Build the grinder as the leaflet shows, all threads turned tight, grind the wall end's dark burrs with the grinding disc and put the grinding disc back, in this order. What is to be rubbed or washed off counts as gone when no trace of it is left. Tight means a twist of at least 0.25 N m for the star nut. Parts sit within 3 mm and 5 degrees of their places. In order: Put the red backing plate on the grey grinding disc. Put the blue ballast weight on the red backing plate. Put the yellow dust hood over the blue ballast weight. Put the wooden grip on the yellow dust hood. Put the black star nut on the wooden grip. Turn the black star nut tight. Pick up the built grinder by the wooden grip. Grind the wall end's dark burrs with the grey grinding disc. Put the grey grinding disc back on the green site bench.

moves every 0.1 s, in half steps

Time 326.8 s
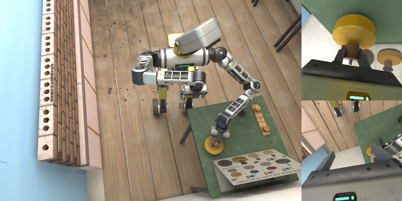C568 R551760362500600500600500507110e481718374 L595829306485577438597499475037e653789392

hold
hold
L501496498
L502484501501500503500
L506468505
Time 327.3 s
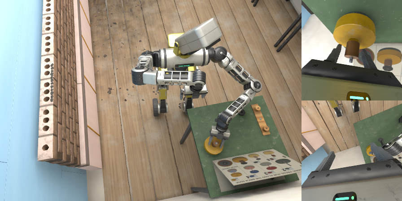C568 R551760362500600500600500507110e481718374 L595827307484577438597500475061e653788392

L519448517504492502500
L533434530509482500500e518462508
L551438547516466498500
L566454562521452498500
L577476574524446500500
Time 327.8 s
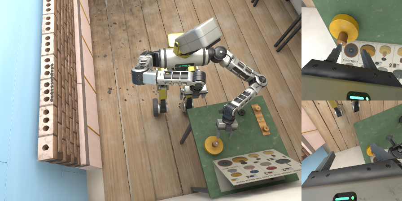C568 R551760362500600500600500507110e481718374 L607813318501584446600501503061e658780396

L581494580525444502517
L582508582524446504500
L582518582522450505500
L580524581521452507500
L577528582520452509500
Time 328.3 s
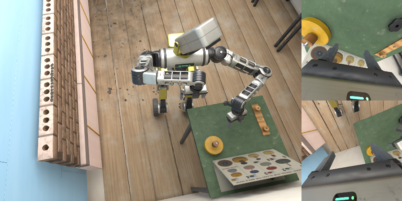C568 R551760362500600500600500507110e481718374 L627815338516593466589501545078e666776409

L574532581519452511500
L572534580518450513500
L570536579519448517500
L565538575518444519500
L557536565517440521500
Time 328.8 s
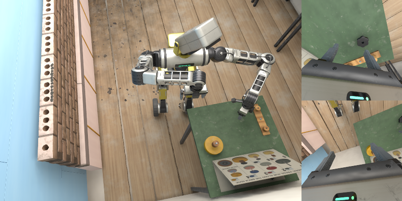C568 R551760362500600500600500507110e481718374 L647826361511599492553501585078e672771429

L545530555514442522500
L529520537509454519500
L515510520503470512500
L506504507502486505500
hold
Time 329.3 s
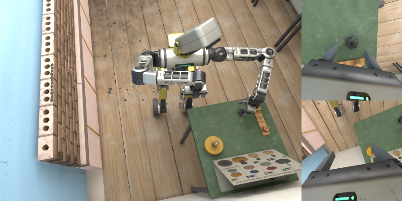C568 R551760362500600500600500507110e481718374 L653830368500600499525501597078e673767437

hold
hold
hold
L500510500
L500522500
L500538500
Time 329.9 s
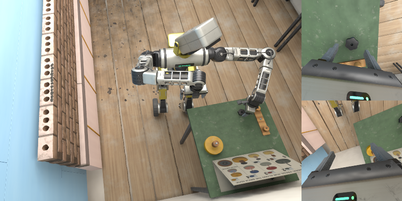C568 R551760362500600500600500507110e481718374 L653833368500600500525500597078e673768437

L500550500
L500552500
L500546500
L500530500
L500516500
